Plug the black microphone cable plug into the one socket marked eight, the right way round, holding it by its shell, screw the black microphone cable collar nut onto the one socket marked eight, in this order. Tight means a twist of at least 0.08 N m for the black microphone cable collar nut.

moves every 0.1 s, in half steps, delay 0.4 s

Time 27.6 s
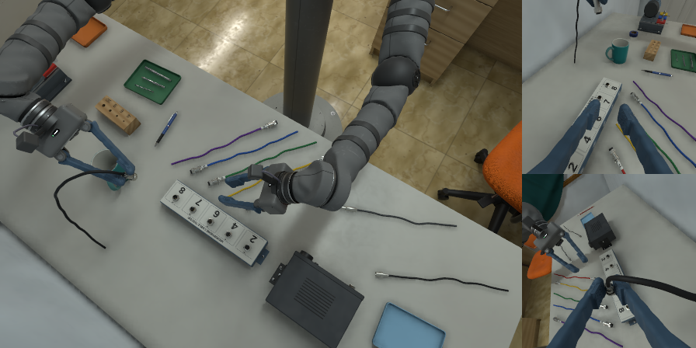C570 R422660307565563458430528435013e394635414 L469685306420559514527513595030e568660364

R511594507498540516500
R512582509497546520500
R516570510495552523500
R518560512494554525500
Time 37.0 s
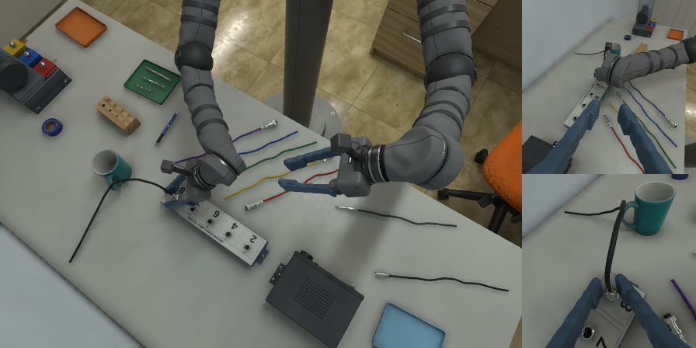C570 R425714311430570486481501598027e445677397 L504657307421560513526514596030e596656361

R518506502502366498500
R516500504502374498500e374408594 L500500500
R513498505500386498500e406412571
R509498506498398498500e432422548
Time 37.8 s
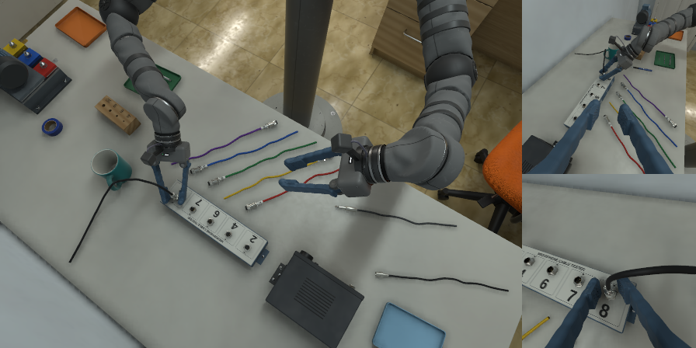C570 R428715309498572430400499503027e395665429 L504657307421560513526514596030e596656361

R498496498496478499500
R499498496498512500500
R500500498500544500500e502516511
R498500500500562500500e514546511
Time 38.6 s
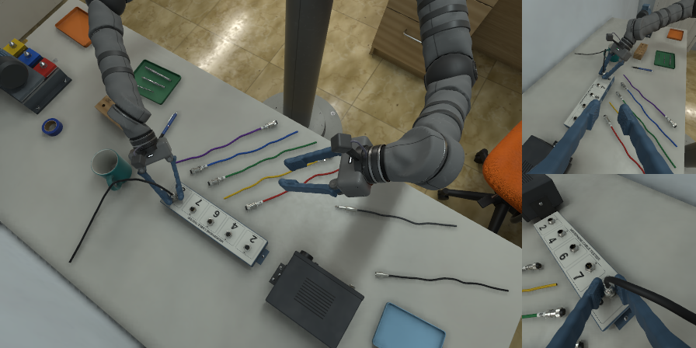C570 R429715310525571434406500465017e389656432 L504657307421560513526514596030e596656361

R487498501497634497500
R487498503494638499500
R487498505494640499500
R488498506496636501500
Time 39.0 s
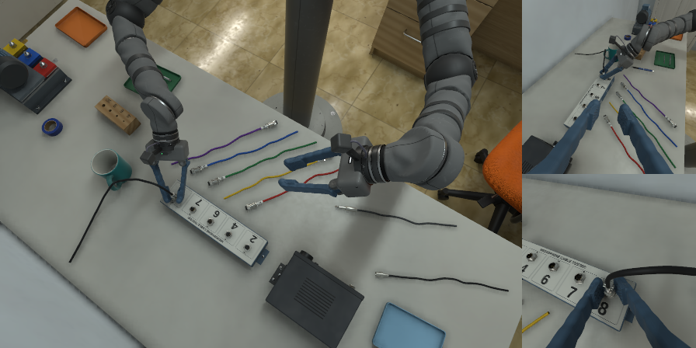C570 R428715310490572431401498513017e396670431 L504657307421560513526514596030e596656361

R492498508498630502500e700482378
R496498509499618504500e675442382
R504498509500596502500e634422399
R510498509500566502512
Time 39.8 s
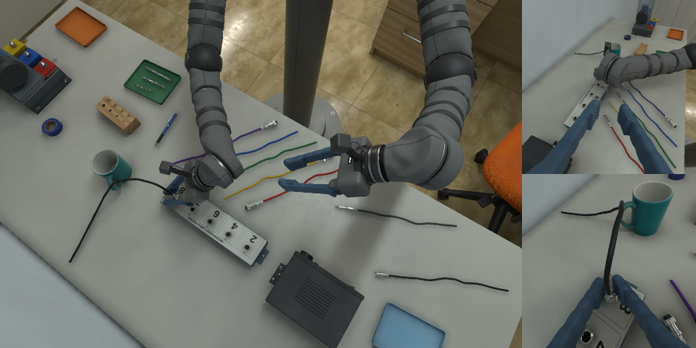C570 R423715312429571497495500600013e451680397 L504657307421560513526514596030e596656361

R504500493500390500500e331554611
R506504493502374500500e296518620
R511506496504364501500e285480625 L500500500
R516506500504358501500e291444626
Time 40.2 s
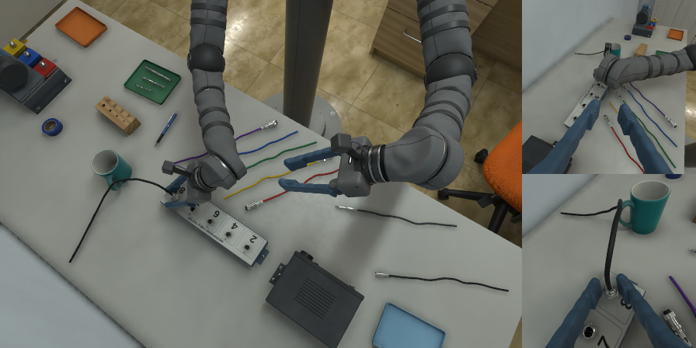C570 R425715311430571489486501599027e453680396 L504657307421560513526514596030e596656361

R516506502504362501500e313424617
R516502504502368498500e344406600
R514498503500378498500e376400576 L500500500
R511498507498390498500
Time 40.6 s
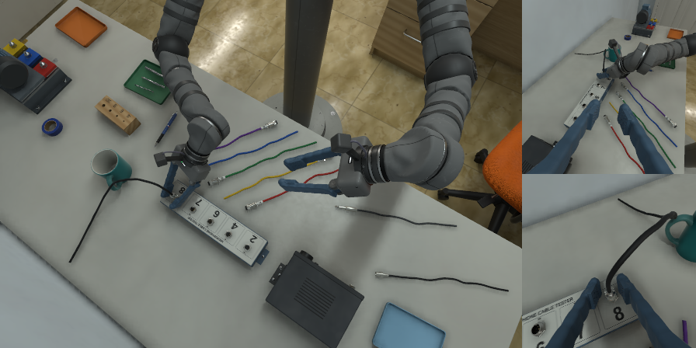C570 R425715309451570449428500570027e425685414 L504657307421560513526514596030e596656361

R507498506498400498500
R501498504497410497500
R500498502497422497500
R498496502497438497500
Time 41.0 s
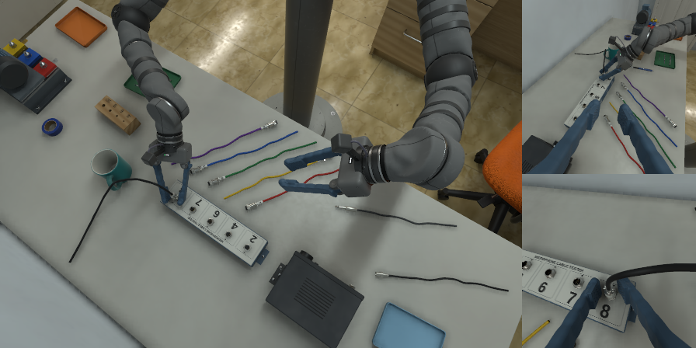C570 R428715309495572431400499507027e399673429 L504657307421560513526514596030e596656361

R498496500496458499500
hold
R500498500
R498498500
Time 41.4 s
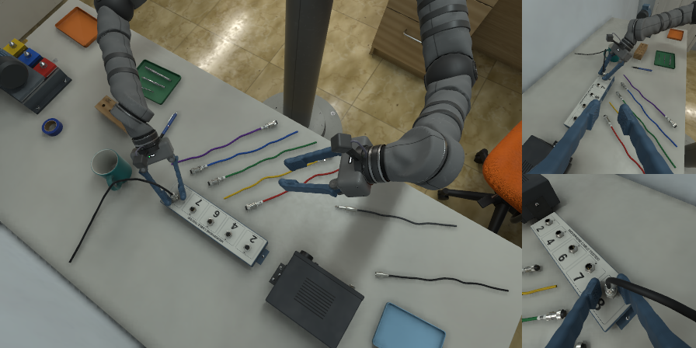C570 R429715310528572436408500460027e391663433 L504657307421560513526514596030e596656361

hold
hold
R498500500500516500486
R496502499502534500500
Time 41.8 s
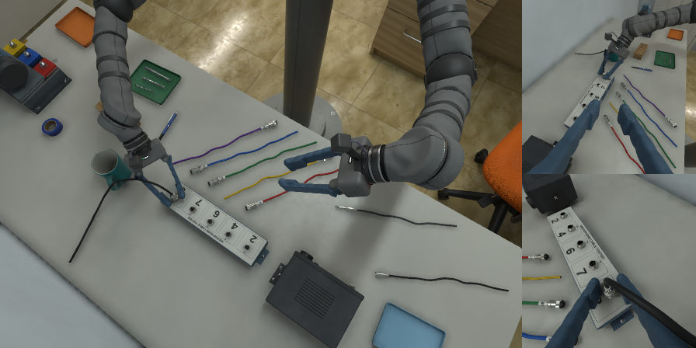C570 R429715310537571440415500448027e391662432 L504657307421560513526514596030e596656361

R498502500502556500500e504524517
R498500498500572500500e525560516
R497498495498584500500e555598509
R493498496498602500500e595628489
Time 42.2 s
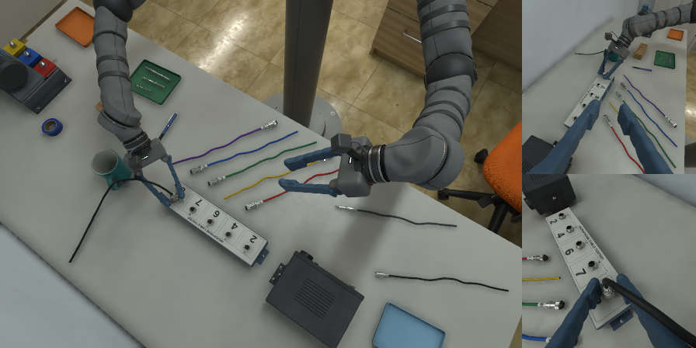C570 R429715310535571438413500451027e391662432 L504657306421560513526514596030e596656361

R488498497496620499500e630632460
R486498499496632499494
R485498501496638499500
R485498503496640499500
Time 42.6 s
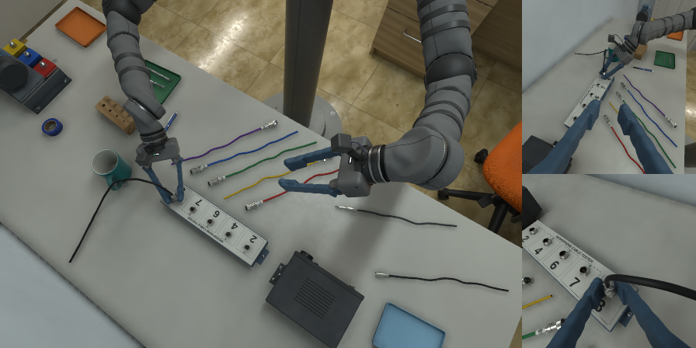C570 R428716310508572431401499487017e394669434 L504657307421560513526514596030e596656361

R487496505496640499500
R490496508496634501500
R494496509497628503500e683440374
R500498510499610504500e642410383
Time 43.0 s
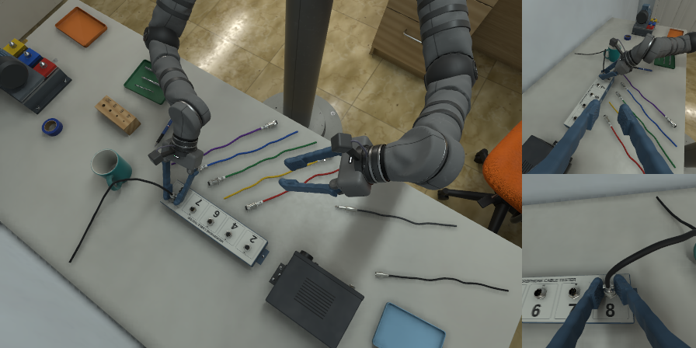C570 R426715310462572442416499554017e416688425 L504657307421560513526514596030e596656361

R510498510502586502500
R517498506500548500515
R516498502500508500500
R513498495500466498500
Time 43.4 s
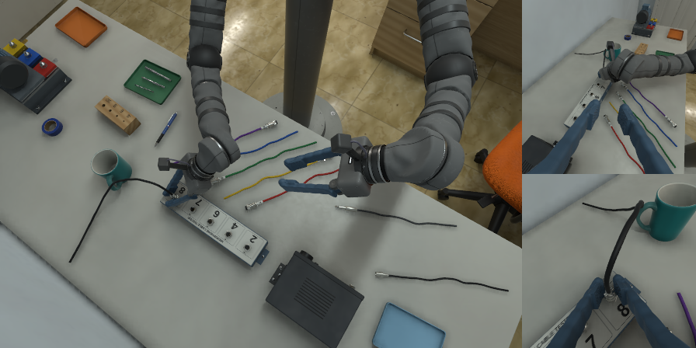C570 R423715311432571482475500597013e449689405 L504657306421560513526514596030e596656361

R512498492500428498500
R514498491500400498500e379588606 L500500500
R508502494500382500500e330568623
R510504494502368500500e296530630 L498500502
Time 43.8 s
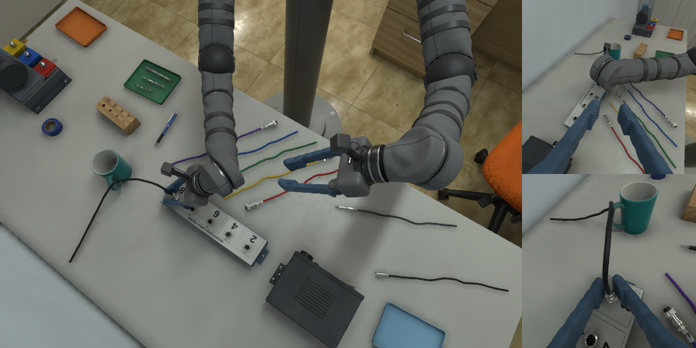C570 R423715312429570500501500600013e460678394 L504657306421560513526514596030e596656361

R515504495502360500500e282490629
R519504498504358501500e285452623
R518504500502358500500 L500500500
R518502502502362498500
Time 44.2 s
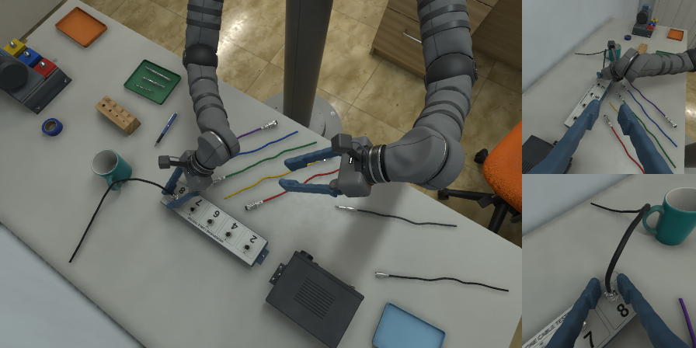C570 R424715310438570465452501588027e446690408 L504657306421560513526514596030e596656361

R515500506500372498500e366396566
R510500509500384498500e403406537
R505498507498396498500e439426515
R499498506497414497500
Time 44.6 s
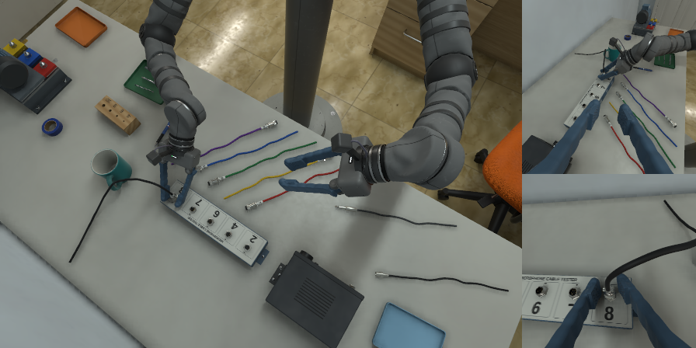C570 R427715309477571433405499531027e413686427 L504657307421560513526514596030e596656361

R497496503497438497485
R496496501496478499500
R496498499498516500500e498506510
R498500498500554500500e519542517 L500500500
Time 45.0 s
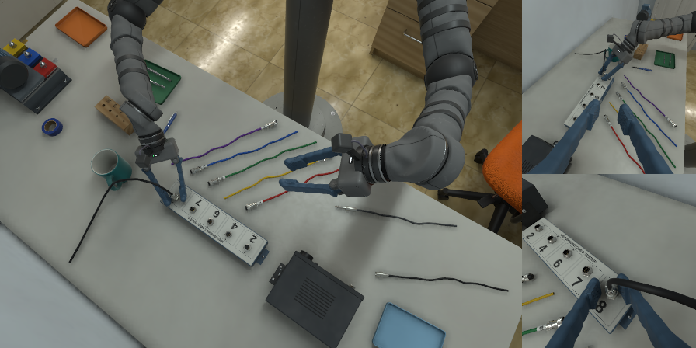C570 R429715310521572434405500469027e396672434 L504657307421560513526514596030e596656361

R497500497500580500500e555584512
R493498494498600500500e605628497
R488498497496618499500e648638472
R486498499497632497494
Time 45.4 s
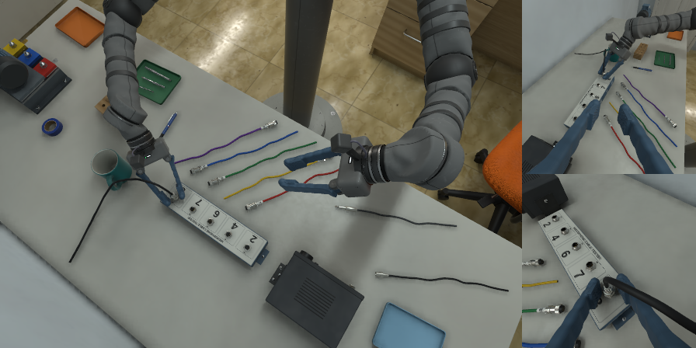C570 R429715310529571436409500459019e394669434 L504657307421560513526514596030e596656361

R485498501497640497500
R485498503495642497500
R487498505496642499500
R488498508496638501500
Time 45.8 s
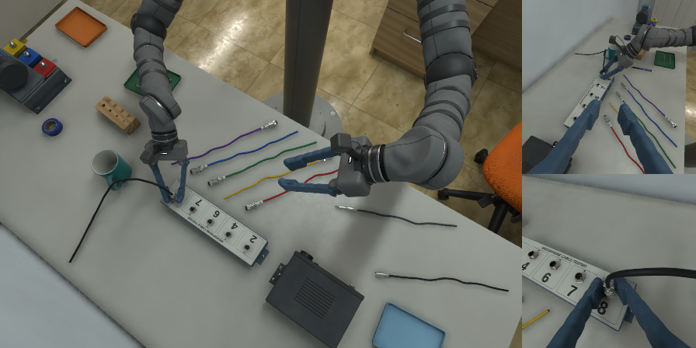C570 R428715310491572431401498511017e407685434 L504657307421560513526514596030e596656361

R492498508498630502500e673430369
R498498510499618504500e636398373
R502498509500596502500
R510496509500566502512
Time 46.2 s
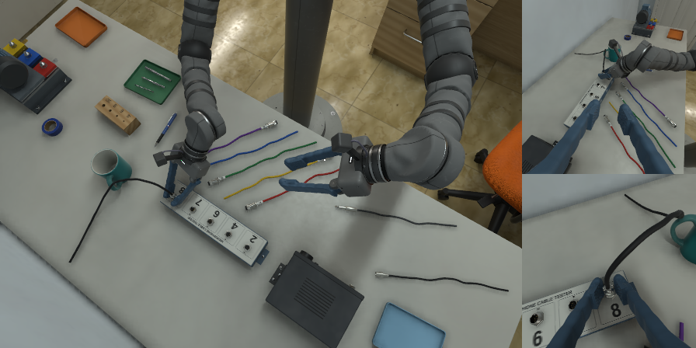C570 R426715310451572451429500571017e439697419 L504657307421560513526514596030e596656361

R512496503498524500500
R513496499498482500500
R512496494498442498500
R502502492500412500500e413604601 L500500500
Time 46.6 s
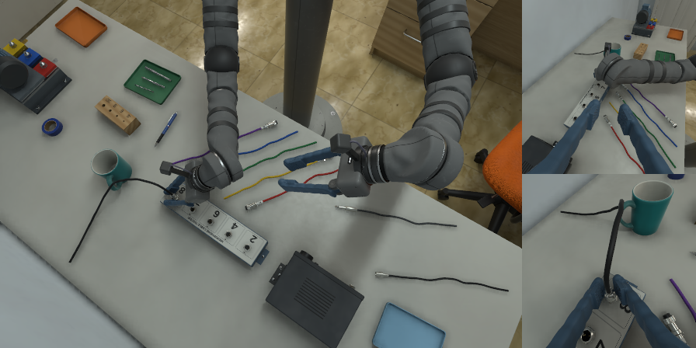C570 R423715312429571497495500600013e463684398 L504657307421560513526514596030e596656361

R502502492500390500500e368598622
R508502492500374502500e328572631
R512502492502364502500e302536631
R515500495502360502500e287496626
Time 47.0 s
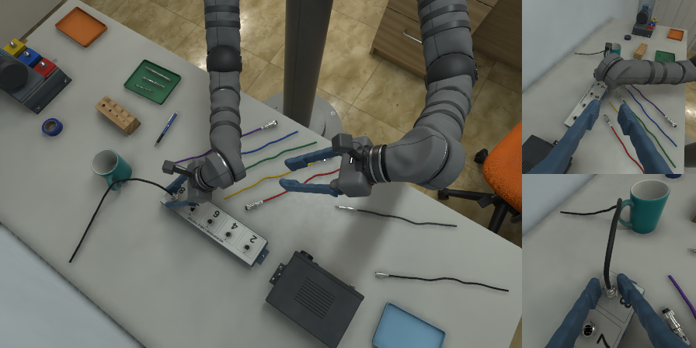C570 R425715311430571490486501599027e465683398 L504657306421560513526514596030e596656361

R517500496502358500500
R518500500500360498500
R516500502500366498500e330404572
R511500507501374496500
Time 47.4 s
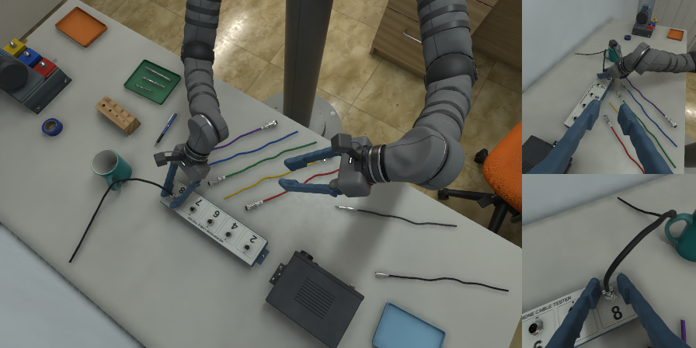C570 R425715310447571454435500576027e441696417 L504657307421560513526514596030e596656361

R505498507498386498500
R498496508497406495500
R495496505495430497500
R494496501497456497500
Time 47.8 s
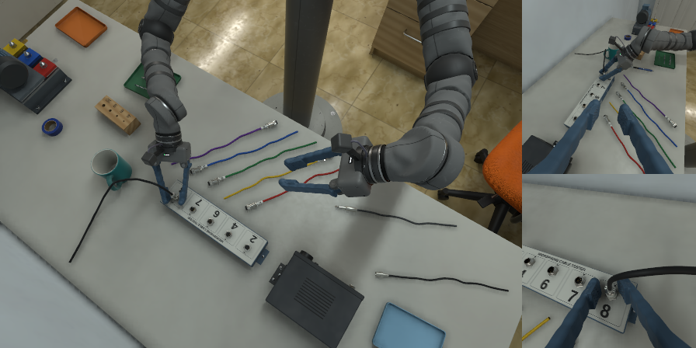C570 R429715309498572430400499501027e411688432 L504657307421560513526514596030e596656361

R496496499
hold
hold
L500500500
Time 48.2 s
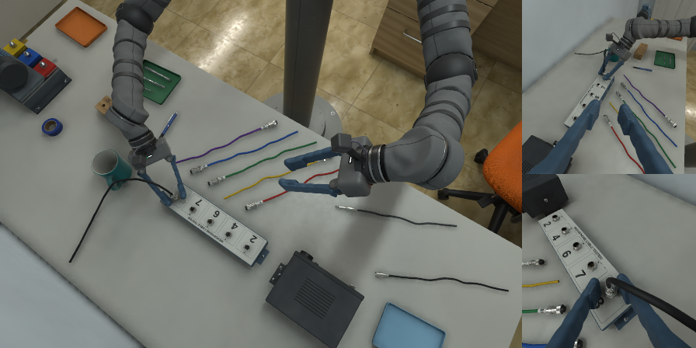C570 R429715310533571438412500453027e400677434 L504657307421560513526514596030e596656361

hold
R498500500500504500485
R498500500500518500500
R496502499500538500500e504518517
R497502497500564500500e534554522
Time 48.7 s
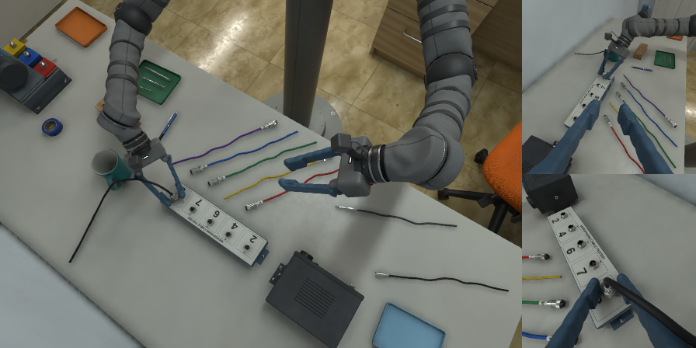C570 R429715310537571440415500448027e399675433 L504657307421560513526514596030e596656361

R495500497500588500500e560578514
R491500496500610500500e592590492
R488500497498626500500
R486498499496636499494
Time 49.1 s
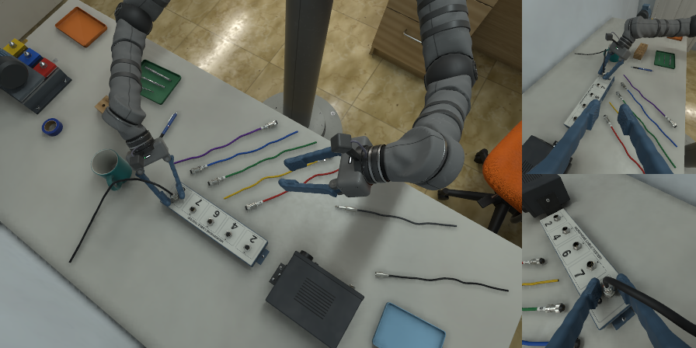C570 R429715310530571436409500458019e399676434 L504657307421560513526514596030e596656361

R485498501496640499500
R485498503496642499500
R487498505496642499500
R490498508498636502500e693458372
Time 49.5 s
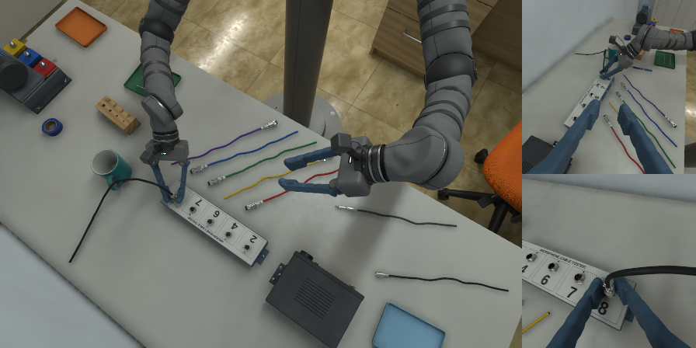C570 R427715310489572431401499515017e411689434 L504657307421560513526514596030e596656361

R494498509497628503500e661418371
R498498510499612504500
R502498509500590502500
R509496506500558502512
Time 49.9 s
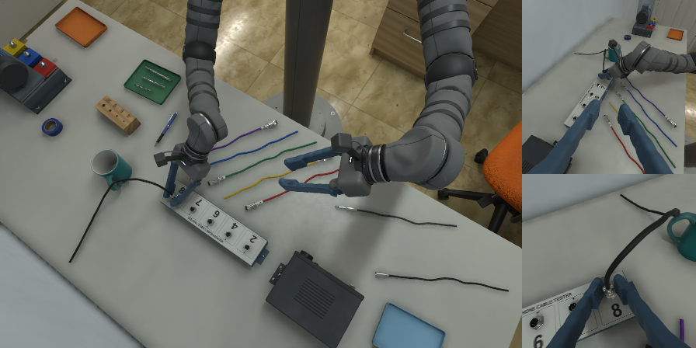C570 R425715310444572458440500580017e442697417 L504657307421560513526514596030e596656361

R512498503498516500500
R511498496498474500500
R507498495498434498500
R500502492500408500500e406606608
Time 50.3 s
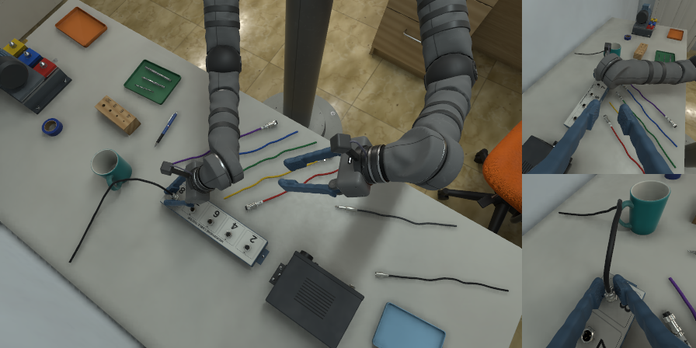C570 R423715312429571498497500600014e464683398 L504657307421560513526514596030e596656361

R502500492500386500500e361596624
R508500492500372500500e325568630
R514502493502362500500e297532632
R518500494502358502500e287492626
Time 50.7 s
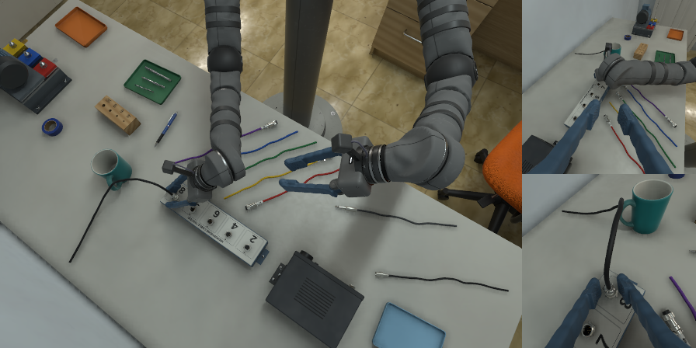C570 R425715311431571488483501599027e465684399 L504657306421560513526514596030e596656361

R519500496500356500500
R518500500500358500500
R516500504500364498500e331402566
R511500507500374498500e373402537
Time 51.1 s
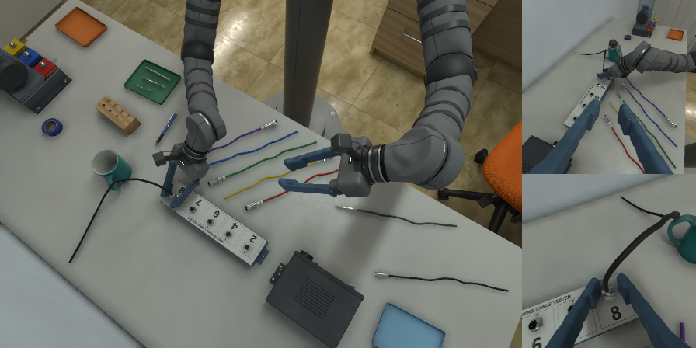C570 R425715310453571447425500566027e441697418 L504657307421560513526514596030e596656361

R505498507499392496500
R498496508497412495500
R495496503497444497485 L500500500
R492496500497484497500
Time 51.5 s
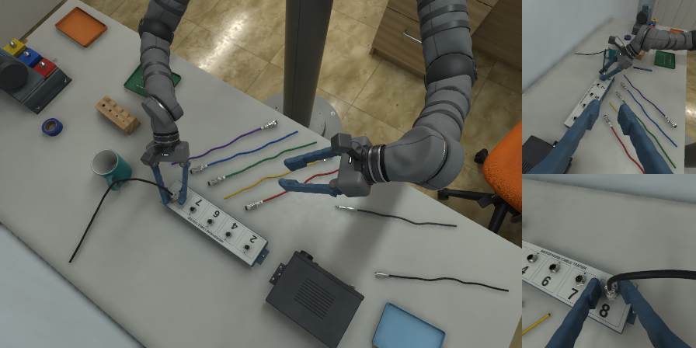C570 R429715309502572430400499496027e411688433 L504657307421560513526514596030e596656361

R493498496498528500500e510518510
R495500497500566500500e542556516
R491502496502594502500e570580508
R488502497500616500500e604590485 L500500500
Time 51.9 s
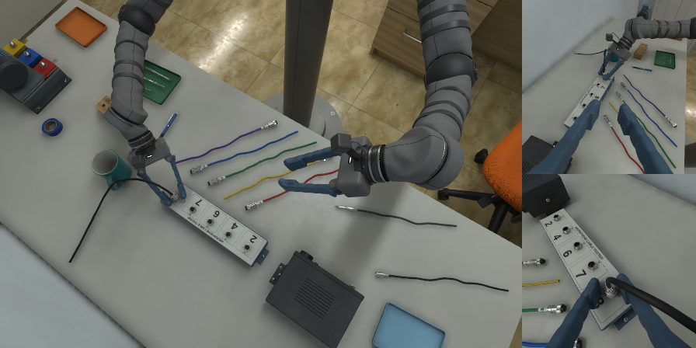C570 R429715310532571437411500455027e401678434 L504657307421560513526514596030e596656361

R488500499498630498494e637590456
R485500501497638497500
R485500503495640497500
R487500505496642499500
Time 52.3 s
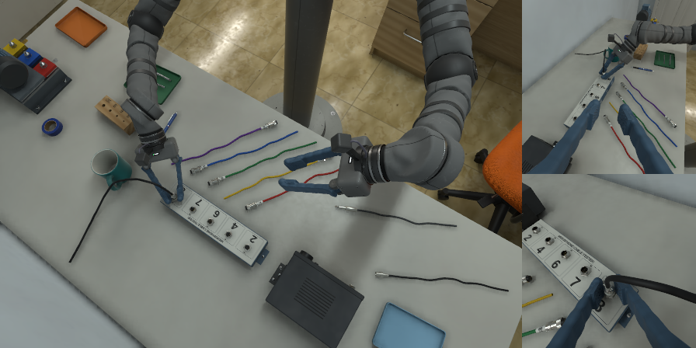C570 R428715310509572431401499485017e405684435 L504657307421560513526514596030e596656361

R488500506496642499500
R490498508498634502500e684442368
R494498509500626502500e649404368
R500498510499608504500e607386381
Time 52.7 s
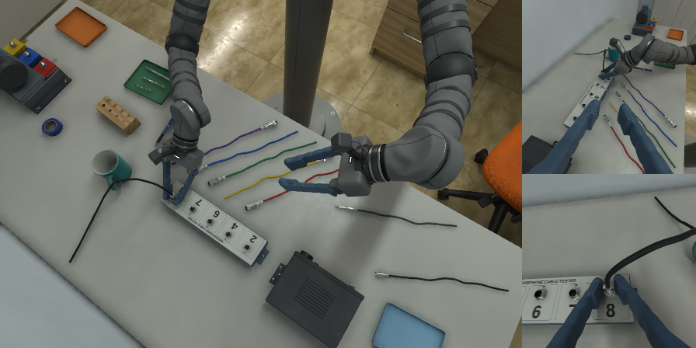C570 R426715310461571442417500555017e429697426 L504657307421560513526514596030e596656361

R502498509499586504511
R509496504498546502500
R510496500498504500500
R509498496498462498500 L500500500
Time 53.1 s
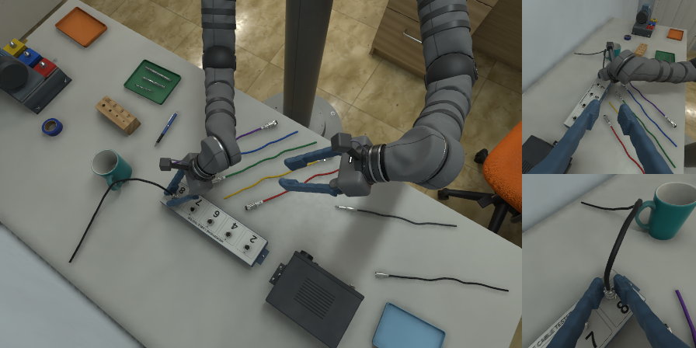C570 R424715311432572483476500597016e459691406 L504657307421560513526514596030e596656361

R508498494498426498500
R502500492500400500500e398610614
R502500490500380502500e354594629
R510500490500368502500e320564633 L500500500
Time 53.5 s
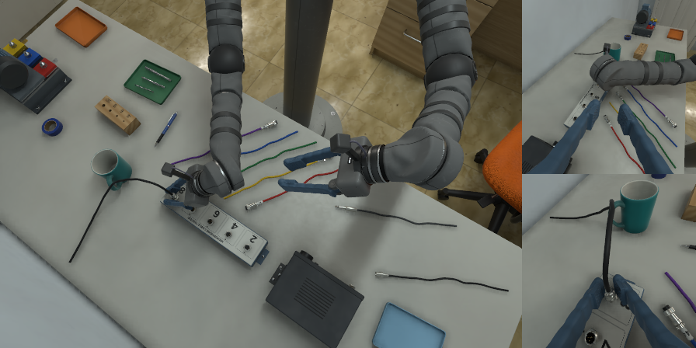C570 R424715312429571500500500600022e467679394 L504657307421560513526514596030e596656361

R514500493500362502500e296526630
R517500496500358500500
R519500498500358500500
R518500502500358498500
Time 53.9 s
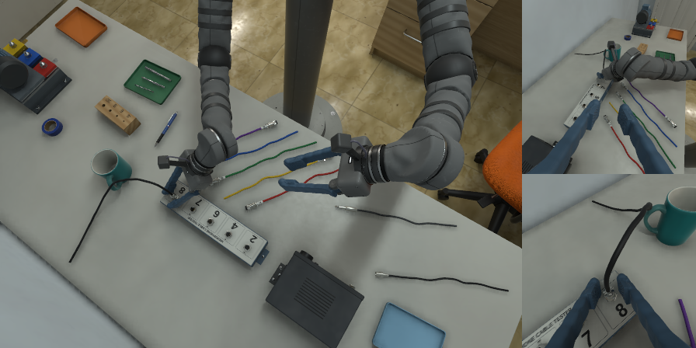C570 R424715310439571464449500586028e455694409 L504657307421560513526514596030e596656361

R515500506500366498500e340400556
R508500508500376498500e379402526
R500498508498396498500e426424501
R494496507498420498500
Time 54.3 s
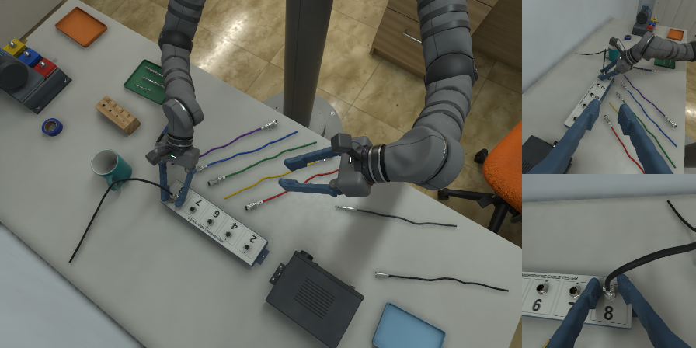C570 R427715309480571433404499528028e424695428 L504657307421560513526514596030e596656361

R493496505498446498500
hold
hold
hold
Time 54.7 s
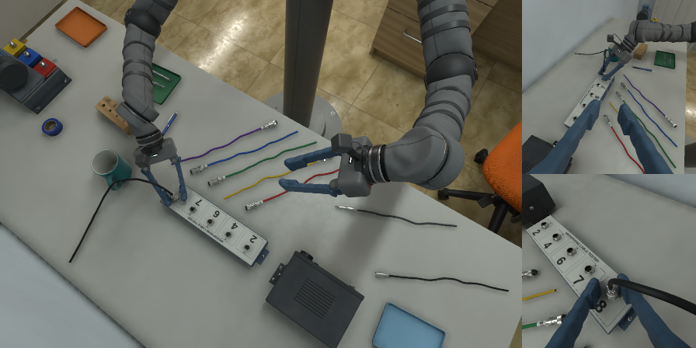C570 R430715310525571435407499464028e403682435 L504657307421560513526514596030e596656361

hold
hold
R498500498500516500485
R498502498500536500500
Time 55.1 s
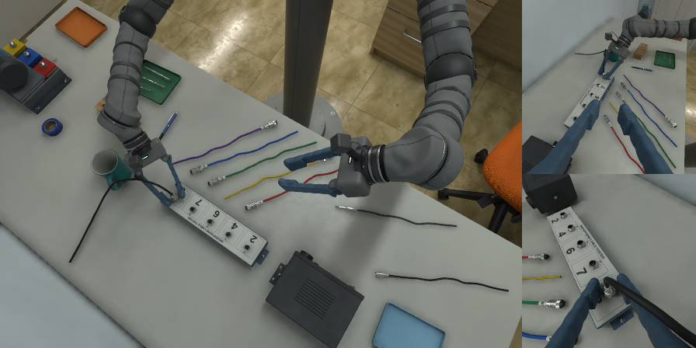C570 R429715310537571439415500448028e401678433 L504657307421560513526514596030e596656361

R496504499502564500500e517534522
R494502499502588500500e540554515
R492500498500608500500e571572496
R488498497498622502500e607580471 L500500500
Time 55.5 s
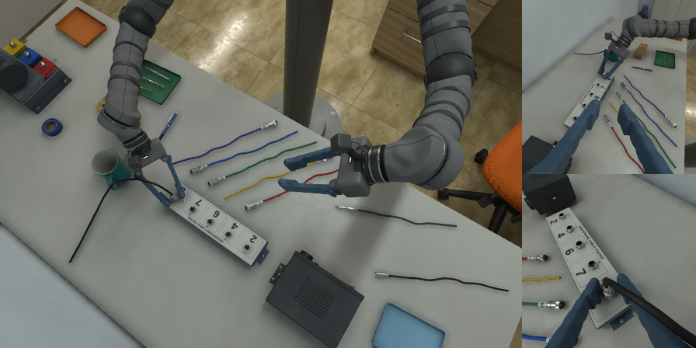C570 R429715310535571438413500451028e401678433 L504657307421560513526514596030e596656361

R488496499496630499500
R485498501496636499494
R485498503496640499500
R487498505496640499500
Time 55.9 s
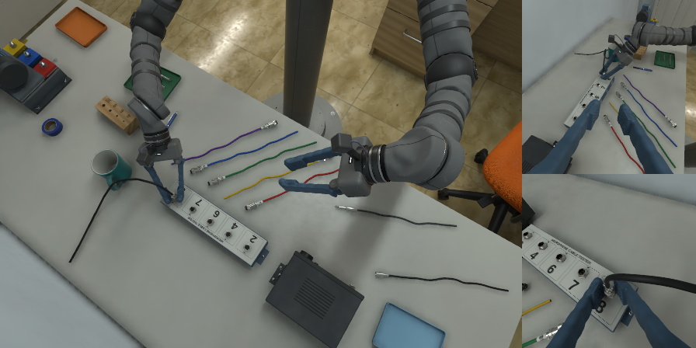C570 R428716310502572431400499496017e406685435 L504657307421560513526514596030e596656361

R488498508498636502500
R492498508500628502500e670428369
R498496510499618504500e634396373
R502496509499596504500
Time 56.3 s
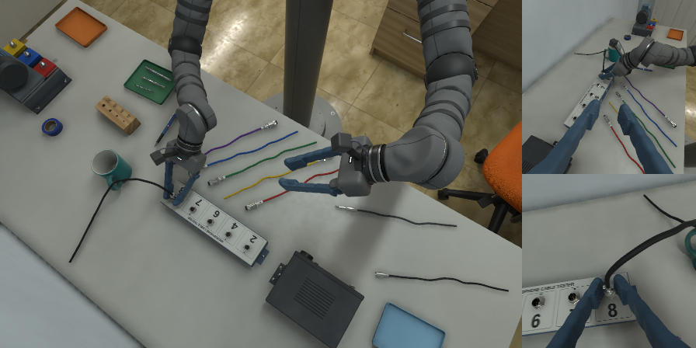C570 R426715310455572447423500564017e431696424 L504657307421560513526514596030e596656361

R508496508500566502512
R512496503500524500500
R513498499500482498500
R512498492498442498500
